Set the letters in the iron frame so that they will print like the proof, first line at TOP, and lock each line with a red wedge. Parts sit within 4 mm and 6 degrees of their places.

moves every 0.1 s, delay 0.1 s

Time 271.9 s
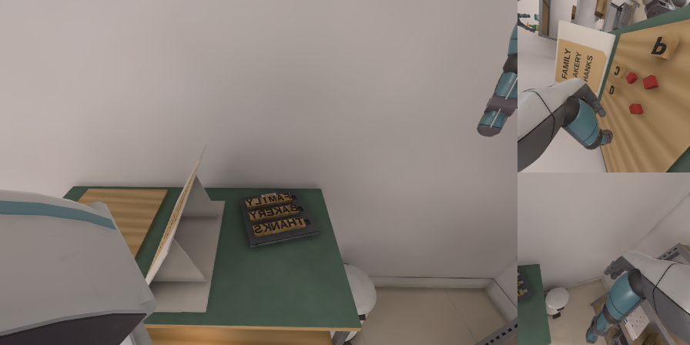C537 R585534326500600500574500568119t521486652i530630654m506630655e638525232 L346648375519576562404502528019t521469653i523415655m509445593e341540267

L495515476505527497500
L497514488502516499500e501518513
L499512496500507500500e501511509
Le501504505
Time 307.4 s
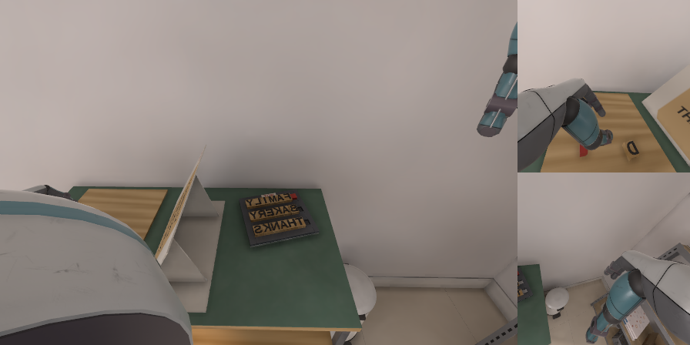C537 R585534326500600500574500568119t521486652i530630654m506630655e638526232 L351645378567574507508502400020t521470653i523414655m509446593e381637262

L474526491500500498500
L488519497
L497512499
hold
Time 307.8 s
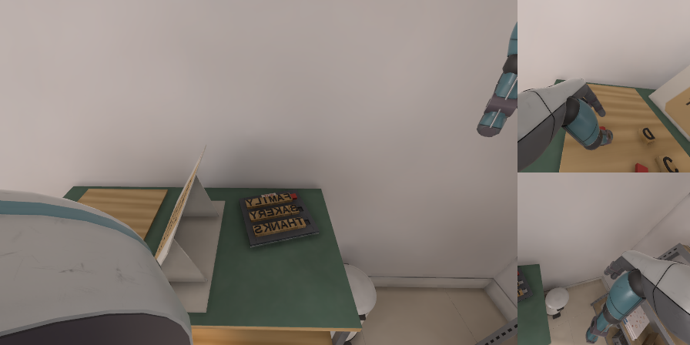C537 R585534326500600500574500568119t521486652i530630654m506630655e638526231 L341654375570571507508502400020t521470653i523414655m509446593e379635263

hold
hold
hold
L499507501500501500500
L498513502
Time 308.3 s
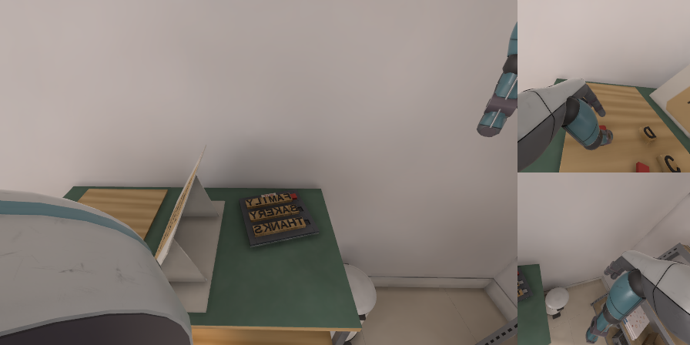C537 R585534326500600500574500568119t521486652i530630654m506630655e638526232 L341655375569572507508502400020t521470653i523414655m509446593e379635263

L499517502
L500517501t500498500i500501500
L500515500t500495500i500504500
L500512500e504504504
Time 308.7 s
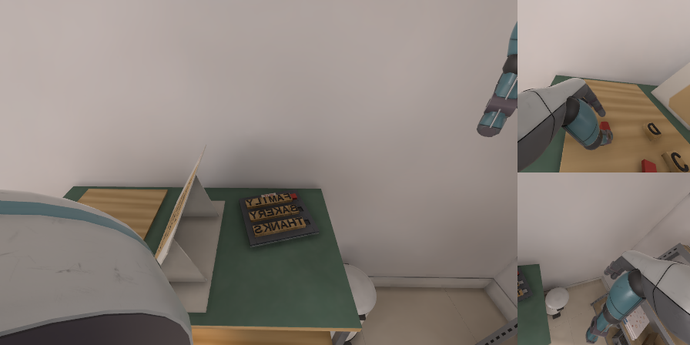C537 R585534326500600500574500568119t521486652i530630654m506630655e638526231 L341661375569572506507502400019t521470653i523414655m509446593e379636265

Lt500496500i500504500
Lt500497500i500504500
L500500500t500497500i501504500
Lt500497500i501504500
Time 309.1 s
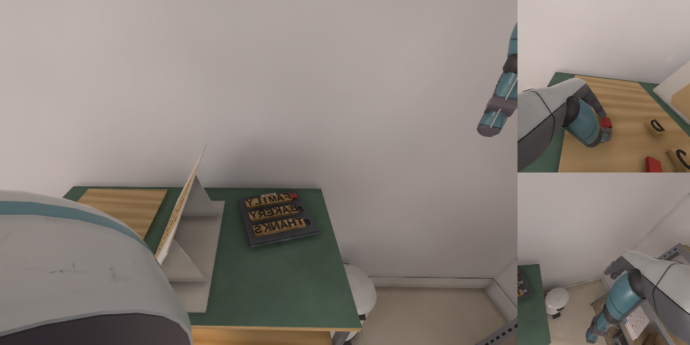C537 R585534326500600500574500568119t521486652i530630654m506630655e638526231 L341664375569572506507502400011t522464653i523419655m509446593e380637266

Lt500494499i501506499m500500499
Lt501485496i502515496m500501496
Lt502479493i503520493
L500498500t502484495i503516495m500500496
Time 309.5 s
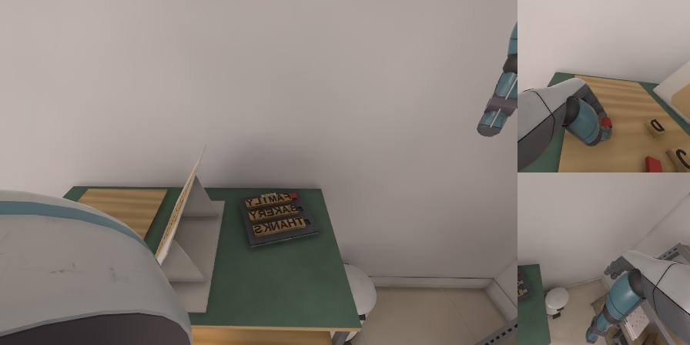C537 R585534326500600500574500568119t521486652i530630654m506630655e638526232 L341664375569572506507502400007t521462653i524422655m509446592e380637266

L500494500i502516495m500500496
L500489500t502486496i502515495m500500496
L499483500i502514496m500500496
L501480500500500504500t502487497i502513496m500500496
